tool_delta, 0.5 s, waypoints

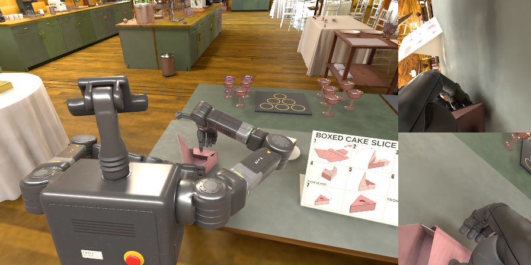R -1 647 885, -6 98 -17, 26 18 95, 42, tips 17 19 124, 21 76 125, 4 75 125, -12 76 122, -28 78 109. L -36 703 747, 34 63 70, -90 0 44, 33, tips 17 -12 124, 22 -60 126, 5 -60 123, -13 -62 122, -28 -76 110. Base. Camera 1508, -2 54 84, 100 3 0

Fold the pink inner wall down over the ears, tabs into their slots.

R497497504501499501504t494496501i500500500r500500500l500499500 L498504506500500500509t499495500i499485499m499487501r500488499l501497500 B500500500
